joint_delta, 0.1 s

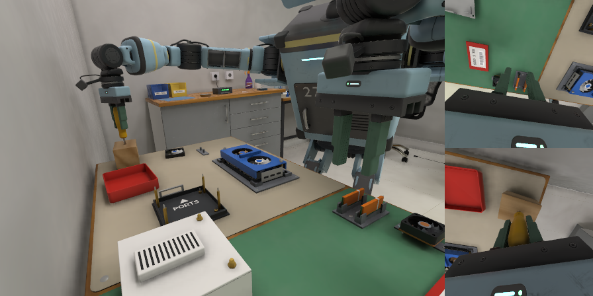R joints 130 49 -107 53 101 -87 -1, 618 -494 136, 2 1 -100, 7 -100 -1, 31. L joints 119 32 -83 84 -90 97 -148, 578 176 146, 0 -1 -100, -35 -94 1, 33. Torso joints 380. Base. Camera 912 239 274, -69 -65 -32, -67 74 -6

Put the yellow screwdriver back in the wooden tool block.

R500501500502500501501519 L500500500501500500500500 B500500500
